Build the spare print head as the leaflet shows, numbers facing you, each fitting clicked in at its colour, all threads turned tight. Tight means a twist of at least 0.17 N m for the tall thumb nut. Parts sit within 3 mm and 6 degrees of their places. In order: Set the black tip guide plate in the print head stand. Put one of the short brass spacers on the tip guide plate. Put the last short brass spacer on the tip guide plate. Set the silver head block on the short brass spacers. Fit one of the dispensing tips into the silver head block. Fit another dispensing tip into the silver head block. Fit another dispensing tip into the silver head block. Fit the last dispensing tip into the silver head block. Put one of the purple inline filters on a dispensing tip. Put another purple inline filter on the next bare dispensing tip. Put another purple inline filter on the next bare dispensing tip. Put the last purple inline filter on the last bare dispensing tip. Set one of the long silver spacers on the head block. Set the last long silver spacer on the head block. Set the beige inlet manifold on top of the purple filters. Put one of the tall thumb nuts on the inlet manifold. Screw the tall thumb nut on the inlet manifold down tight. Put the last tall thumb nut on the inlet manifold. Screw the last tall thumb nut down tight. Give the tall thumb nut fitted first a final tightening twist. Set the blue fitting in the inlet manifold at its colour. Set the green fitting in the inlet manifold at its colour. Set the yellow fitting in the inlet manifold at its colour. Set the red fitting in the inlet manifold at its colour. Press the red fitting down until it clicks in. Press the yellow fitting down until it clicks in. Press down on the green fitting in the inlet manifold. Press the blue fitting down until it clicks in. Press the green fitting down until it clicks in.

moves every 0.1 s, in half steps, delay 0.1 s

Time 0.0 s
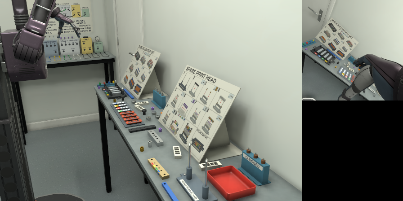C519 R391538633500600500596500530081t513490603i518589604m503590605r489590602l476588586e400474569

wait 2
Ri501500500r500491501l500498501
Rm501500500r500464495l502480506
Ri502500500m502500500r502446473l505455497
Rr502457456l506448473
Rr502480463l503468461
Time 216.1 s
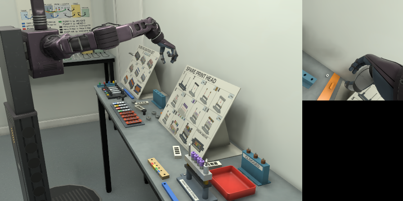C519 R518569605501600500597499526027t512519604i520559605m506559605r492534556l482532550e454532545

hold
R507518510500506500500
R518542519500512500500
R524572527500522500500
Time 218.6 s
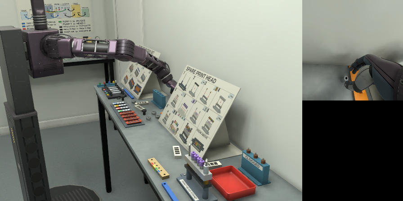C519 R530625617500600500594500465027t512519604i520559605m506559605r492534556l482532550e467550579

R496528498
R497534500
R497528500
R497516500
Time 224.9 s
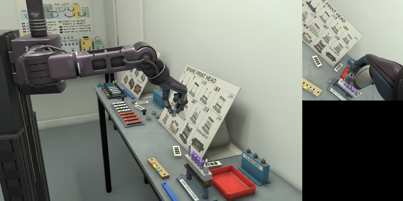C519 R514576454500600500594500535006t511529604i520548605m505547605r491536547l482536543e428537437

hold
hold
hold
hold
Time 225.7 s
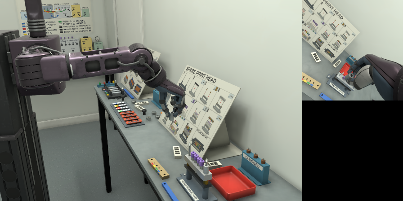C519 R512576450500600500594500533007t511529604i520548605m505547605r491536547l482536543e425537432

R514514506
R531532507t501509498i499494498
R548550511t501507499i500496499m501497499
R555558512t501507498
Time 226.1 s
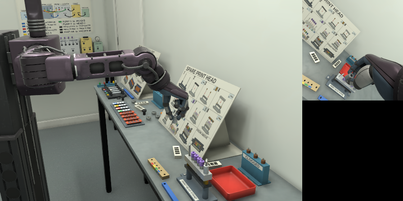C519 R516580450500600500594500533007t512528604i519548605m505547605r491536547l482536543e428537433

R549560512t501508497i499495498
R538556509t500510497m500496498
R522544507i499494498m499495498
R510532505t500509497i499495498m500496498
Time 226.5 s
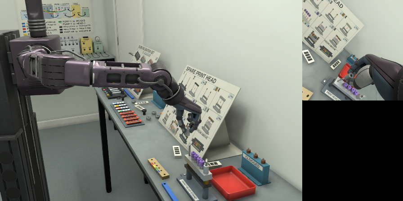C519 R525592452499600500594501533007t512528604i519549605m506547605r491536547l482536543e437540438

R503516503t500507498m500497499
hold
Ri499496499
Rt501508498
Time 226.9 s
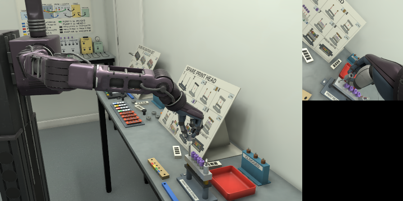C519 R526595452500600500594500533007t512528604i520548605m506547605r491536547l482536543e439542439

hold
hold
hold
R497496503
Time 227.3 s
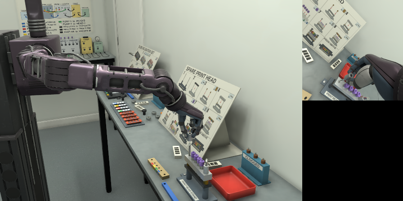C519 R526595452500600500594500533007t512528604i520549605m506547606r491536547l482536543e439542439

hold
hold
hold
R497500500500498497500
R497502500500498494500
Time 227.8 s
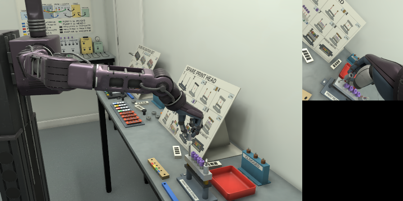C519 R526595452500600500594500533007t512528604i520549605m506547606r491536547l482536543e439542439

R497506500500500494500
R499510501
R499514501
R499516501
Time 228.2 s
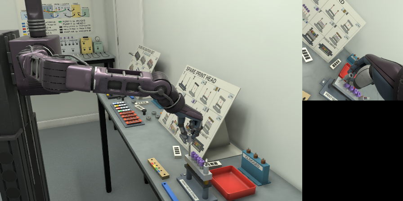C519 R526596452503600500594497533007t512528604i520549605m506547606r491536547l482536543e438542438

R499520501
R499526501
R497536503e503510503
R497542503e503512503
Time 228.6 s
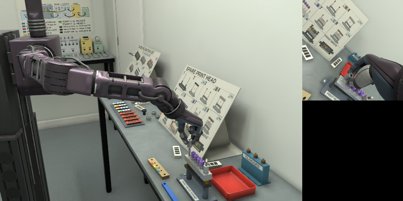C519 R526601452503600500594497533007t512528604i520549605m506547606r491536547l482536543e438544439

R497538503501500499500e503512503
R499526501
R499514501
hold
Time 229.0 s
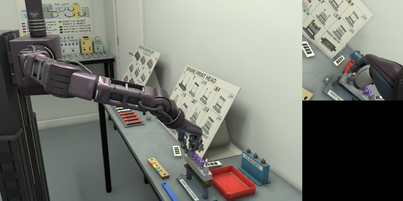C519 R526608452503600501594497533007t512528604i520549605m506547606r491536547l482536543e439546439

hold
Rt500505499i499496499
Rt500502500i500499500m500499500
Rt500499500i500501500m500501500
Rt500497500i500503500m500504500
Rt500495500i500505500m500506500
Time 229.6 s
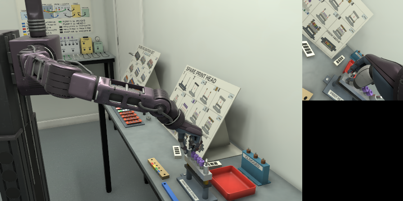C519 R526608452503600501594497533009t512527605i520550606m506548606r491536547l482536543e440547439

Rt500484499i501517499m500520499r500499504l500498502
Rt500488500i500515500m500516500r500499503l500499502
Ri500510500r500498505l500499503
Rm500502500r500500503
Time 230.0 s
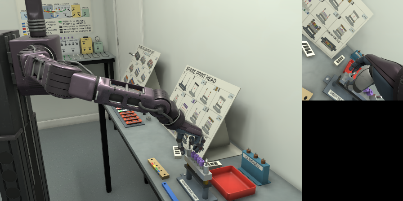C519 R526608452503600501594497533036t512515604i520563605m506564605r492535550l482534544e439547439

Rr500500503l501498503
Rr500500503l501498503
Rr500500502l501499503
hold
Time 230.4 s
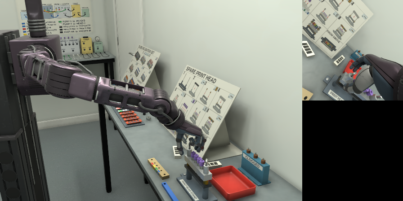C519 R526608452503600501594497533041t512513605i520566606m506566605r492535553l482533548e440547439

Rr500499501
Rr500499501
hold
R498496504
R498480504
R497462503
R499446501
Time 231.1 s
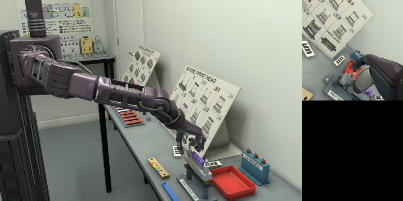C519 R526607452503600501594497533041t512513605i520566606m506566605r492534555l482533550e439546439

R497440503
R498448513
R496466525
R490494542499498501500
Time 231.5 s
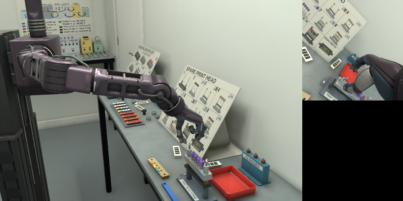C519 R526597452503600501594496533041t512513605i520566606m506566605r492534555l482533550e438543438

R481516556
R466542564499496501500e492502494
R450560564500494503500e486506491
R437574555500494503500e479514486
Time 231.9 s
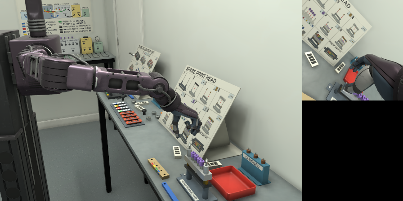C519 R523599462503600500594497535041t512513605i520566606m506566605r492534555l482533550e437542438

R430578542500494503500e475518485
R428578528500494503500
R433572515500494503500
R442564505
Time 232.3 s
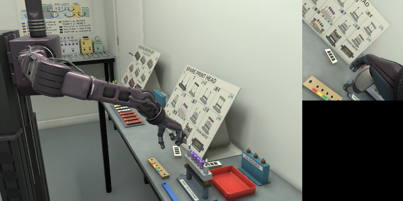C519 R510614470501600500592499538041t512513605i520566606m506566605r492534555l482533550e433545435

R458554498500496500500
R473542497500498500500
R486532499
R494518500
